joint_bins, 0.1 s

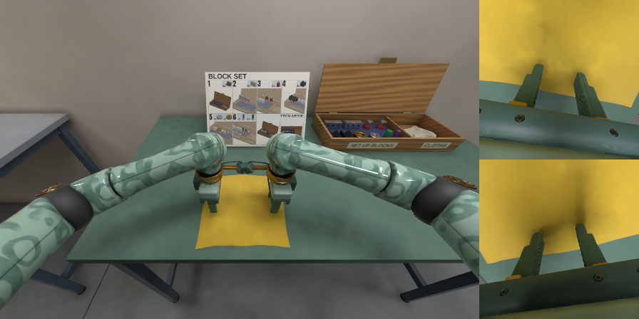R joints 75 29 -77 103 109 -116 19, 465 -104 882, 1 1 -100, 100 0 1, 44. L joints 70 22 -71 98 110 -127 24, 467 77 881, 0 1 -100, -100 0 0, 43. Torso joints 301. Base. Head 0 43. Camera 164 0 1342, 73 0 -68, 0 -100 0

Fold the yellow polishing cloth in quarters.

126 128 128 128 126 129 128 102 127 128 128 128 127 129 128 99 128 128 128 128 128 128
